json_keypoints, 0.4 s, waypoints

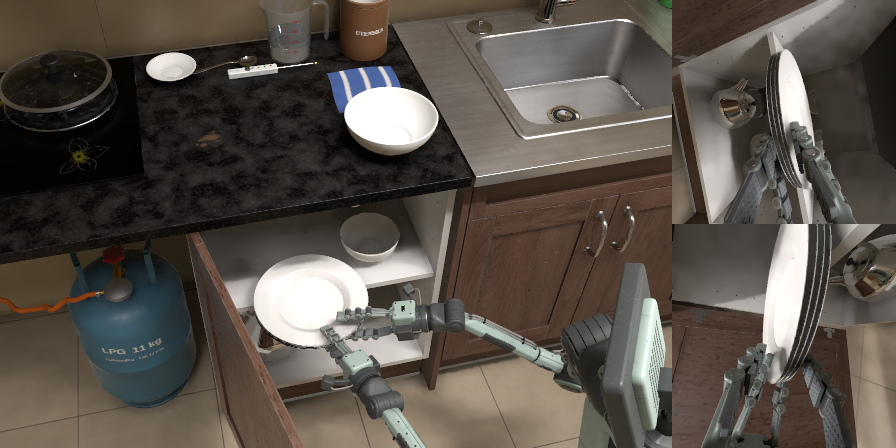R 482 -516 554, 92 -30 -24, -22 11 -97, 54. L 533 -494 552, 26 -93 -25, 2 -25 97, 20. Camera 760 478 1952, -17 -68 -72, -97 24 1
{"right": {"points": [370.9, -480.2, 583.4, 489.9, -519.7, 589.8, 473.5, -511.8, 518.3]}, "left": {"points": [501.9, -381.7, 581.5, 533.3, -498.8, 571.4, 532.6, -488.8, 532.5]}}

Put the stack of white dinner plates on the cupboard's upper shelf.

{"right": {"points": [370.9, -479.1, 584.3, 485.2, -517.4, 571.9, 477.5, -513.6, 538.1]}, "left": {"points": [501.8, -381.7, 583.4, 533.2, -496.3, 564.2, 533.0, -491.4, 544.8]}}
